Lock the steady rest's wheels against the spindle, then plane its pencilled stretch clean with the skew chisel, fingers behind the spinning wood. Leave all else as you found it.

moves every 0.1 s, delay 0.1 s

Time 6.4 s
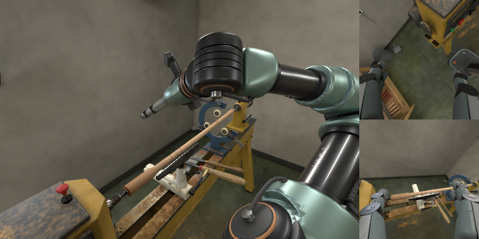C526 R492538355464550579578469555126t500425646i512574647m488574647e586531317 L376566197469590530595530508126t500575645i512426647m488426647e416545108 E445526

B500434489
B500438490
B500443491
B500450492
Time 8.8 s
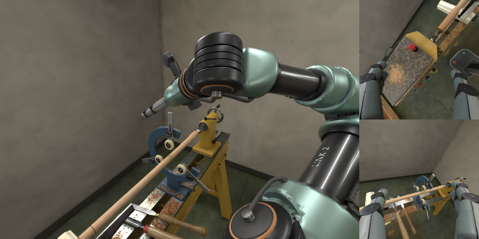C526 R492538355464550579578470555126t500425646i512574647m488574647e588530318 L376566197469590530595530508126t500575645i512426647m488426647e418545110 E445526

B511453494
B509462495
B507471496
B504483498
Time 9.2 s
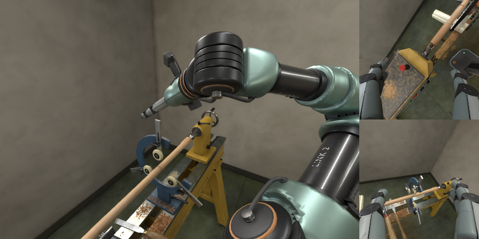C526 R492538354463550579578470555126t500425646i512574647m488574647e587530316 L376566197469590529595530508126t500575645i512426647m488426647e417545108 E445526

hold
hold
hold
hold
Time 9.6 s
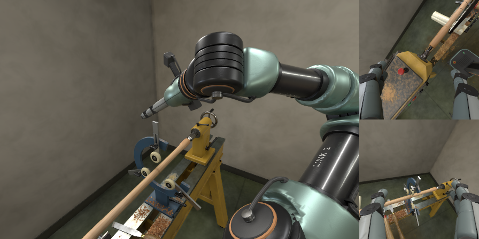C526 R492538354464550579578469555126t500425646i512574647m488574647e589530318 L376566197469590530595530508126t500575645i512426647m488426647e417546111 E445526

hold
hold
hold
hold
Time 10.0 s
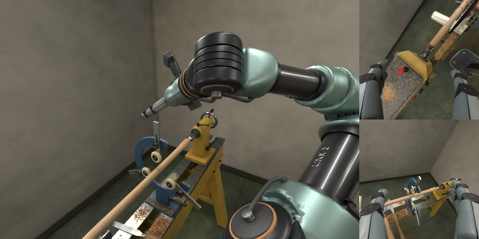C526 R492538355464550579578469555126t500425646i512574647m488574647e588531319 L376566197469590530595530508126t500575645i512426647m488426647e418545111 E445526

hold
hold
E503502
E521511
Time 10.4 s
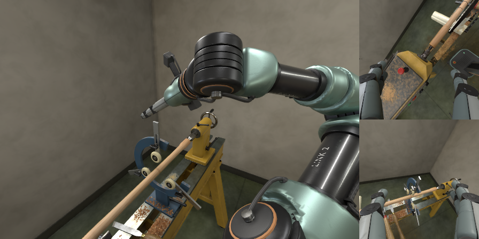C526 R492538355464550579578469555126t500425646i512574647m488574647e589531319 L376566198469590530595530508126t500575645i512426647m488426647e418545111 E445526

E552527
E586545
E612559
E619563
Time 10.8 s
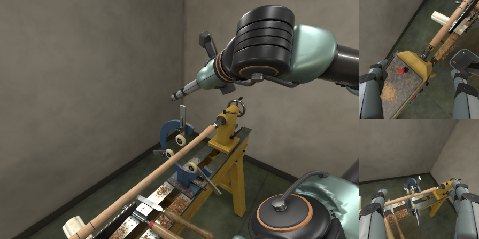C534 R528534352487550586590469531126t500425646i512574647m488574647e612527291 L374562233478590537594530482126t500575645i512426647m488426647e390542139 E461534

E605556
E573539
hold
hold
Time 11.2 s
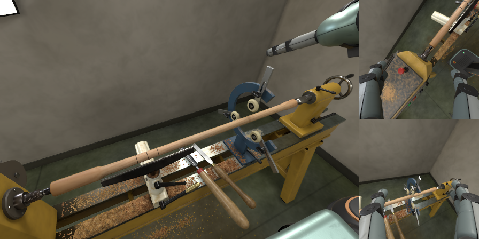C545 R571529336517550585595469499126t500425646i512574647m488574647e628522251 L385557278492590543581530450126t500575645i512426647m488426647e367537184 E481545

hold
hold
hold
hold
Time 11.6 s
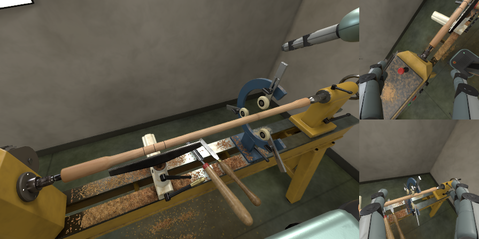C546 R574529334520550584595469495126t500425646i512574647m488574647e629522246 L387557282494590543580530448126t500575645i512426647m488426647e366536188 E483546

hold
hold
L501500501501501500500
L501500505502502501500
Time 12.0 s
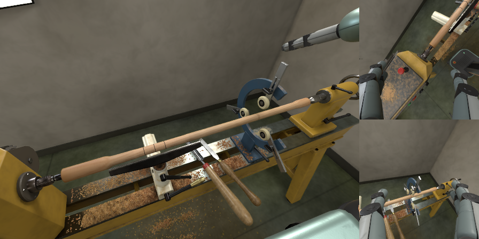C546 R575529334520550584595469495126t500425646i512574647m488574647e629522246 L386557282494590543579530447126t500575645i512426647m488426647e365537189 E483546

L500500509504504502500
L500500511505505502500
L501501516507506502500e496506506
L500501520508507503500
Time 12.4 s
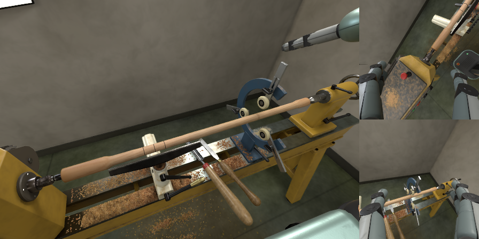C546 R574529334520550584595469495126t500425646i512574647m488574647e629522246 L387557286495587548576535445126t500575645i512426647m488426647e364540191 E483546

L501501522509508505500
L503500524511510505500
L503499527512511507500e498507505
L504499529514513507500e496507507
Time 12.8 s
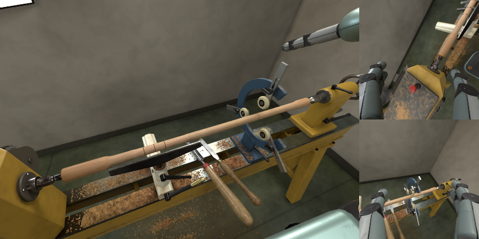C546 R575529334520550584595469495126t500425646i512574647m488574647e629521246 L387558297496580560566547441126t500575645i512426647m488426647e364541192 E483546

Re500500500 L504498530514513509500e498507505
L506497530516514510500e496514508
L508495531518515511500e497513509
L510494530519516512500e497515509
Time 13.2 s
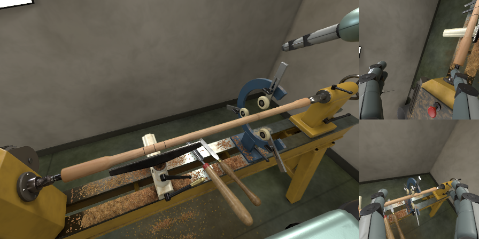C546 R575529334520550584595469495126t500425646i512574647m488574647e629521246 L389557310500565576547567443126t500575645i512426647m488426647e363544194 E483546

L512492528520516514500e497517508
L514491526521516515500e498519507
L517490523522516516500e499521505
Re500499499 L519489519524516517500e499520505
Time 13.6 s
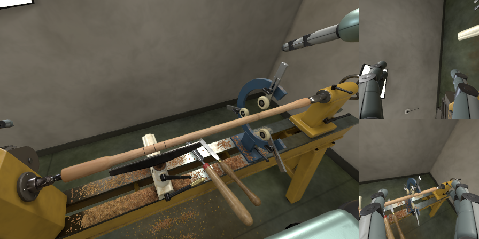C546 R575529334520550584595469495126t500425646i512574647m488574647e629522246 L394554322509542591519589458126t500575645i512426647m488426647e362551197 E483546

L522489515525516518500e500522503
L524488509526516519500e501522503
L526487503527515520500e502523502
L528487497529514521500
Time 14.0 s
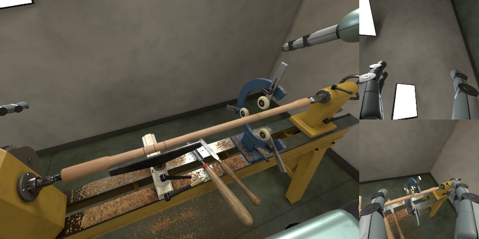C546 R574529334520550584595469495126t500425646i512574647m488574647e629522247 L403549328523512596487599491126t500575645i512426647m488426647e362560199 E483546

L530487491531513522500
L532487484532512523500
L532488478533511524500
L533488472535510525500
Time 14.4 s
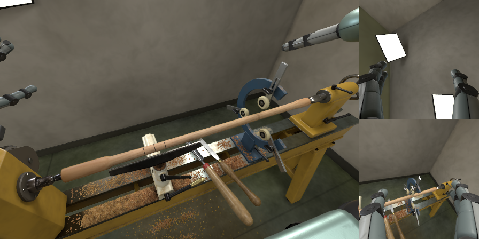C546 R575529334520550584595469495126t500425646i512574647m488574647e629521246 L416543324542481589459583537126t500575645i512426647m488426647e363569199 E483546

L534490467536509527500
L534492462537509529500
L533497461537508530500
L531502462537508530500
